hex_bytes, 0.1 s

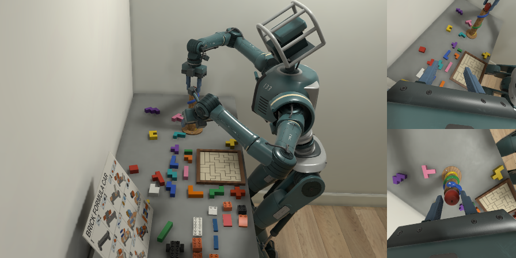R 30 907 1951, 0 100 0, 89 0 -46, 42. L 23 829 1477, -23 71 67, 94 0 33, 62. Base. Camera 1135, 2 50 87, 100 -3 0

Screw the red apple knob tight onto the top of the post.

8008008007FE7FF5FF9D580080080080080080070C800800800
